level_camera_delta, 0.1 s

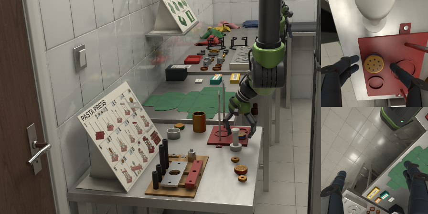R 547 413 2168, 0 100 0, -86 0 -51, 126, tips 0 -75 146, 12 74 147, -12 74 147. L 277 706 1708, -1 100 0, -91 -1 42, 69, tips 0 44 145, 12 -42 146, -12 -43 146. Base. Camera 1522, -2 32 95, 100 7 0

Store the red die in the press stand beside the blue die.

R500500500500500500500m500500500 L500481499500500500501t500500500i500500500m500500500 B500500500
